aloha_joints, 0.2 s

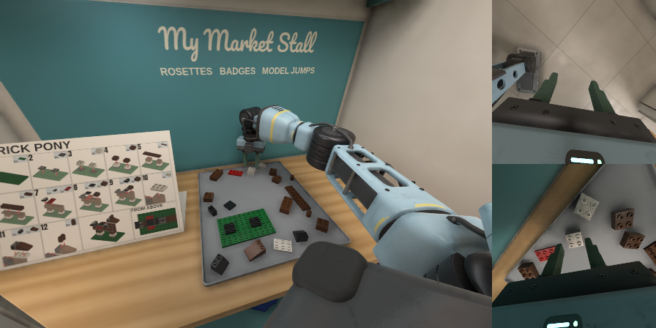R joints 123 49 -90 48 -90 93 -120, 618 -519 911, -1 -1 -100, -88 -48 1, 41. L joints 22 15 -69 25 -133 21 -157, -33 293 260, -32 0 -95, 1 100 0, 60. Torso joints 362. Base. Head -45 31. Camera 193 -64 1287, 61 -61 -52, -71 -71 0
[0.391, 0.261, -1.201, 0.434, -2.316, 0.368, -2.739, 0.55, 2.149, 0.853, -1.578, 0.839, -1.577, 1.625, -2.086, 0.37, 0.362, 0.000, 0.000, 0.000, -0.784, 0.542]

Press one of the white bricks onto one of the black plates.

[0.391, 0.261, -1.201, 0.434, -2.316, 0.368, -2.739, 0.55, 2.111, 0.860, -1.578, 0.849, -1.580, 1.584, -2.087, 0.39, 0.362, 0.000, 0.000, 0.000, -0.784, 0.542]
